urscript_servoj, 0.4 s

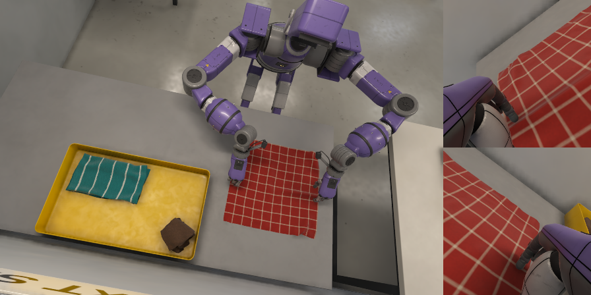R joints 117 38 -88 98 51 -70 65, 622 -109 815, -1 0 -100, 100 2 -1, 28, tips 15 18 124, 14 78 125, 6 44 75, -10 40 67. L joints 135 54 -113 102 59 -53 63, 612 238 815, 0 0 -100, -100 -3 0, 26, tips 15 -20 124, 14 -78 126, 7 -43 75, -10 -40 67. Torso joints 290. Base. Camera 939 -240 1882, -38 4 -93, -20 97 12
servoj([2.0460, 0.6624, -1.5361, 1.7087, 0.8874, -1.2257, 1.1396]) # right
rq_move(182) # right
set_thumb([0.015, 0.018, 0.124]) # right
set_index([0.014, 0.078, 0.125]) # right
set_middle([0.006, 0.044, 0.075]) # right
set_ring([-0.010, 0.040, 0.067]) # right
servoj([2.3628, 0.9454, -1.9693, 1.7730, 1.0349, -0.9208, 1.0975]) # left
rq_move(186) # left
set_thumb([0.015, -0.020, 0.124]) # left
set_index([0.014, -0.078, 0.126]) # left
set_middle([0.007, -0.043, 0.075]) # left
set_ring([-0.010, -0.040, 0.067]) # left
set_torso([0.290])
set_base([0.000, 0.000, 0.0000])

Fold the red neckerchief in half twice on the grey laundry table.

servoj([2.0378, 0.6693, -1.5398, 1.7253, 0.8852, -1.2332, 1.1471]) # right
rq_move(203) # right
set_thumb([0.015, 0.024, 0.124]) # right
set_index([0.015, 0.072, 0.125]) # right
set_middle([0.005, 0.044, 0.074]) # right
set_ring([-0.010, 0.040, 0.066]) # right
servoj([2.3569, 0.9534, -1.9733, 1.7890, 1.0302, -0.9271, 1.1050]) # left
rq_move(211) # left
set_thumb([0.015, -0.026, 0.124]) # left
set_index([0.015, -0.069, 0.126]) # left
set_base([0.000, 0.000, -0.0001])
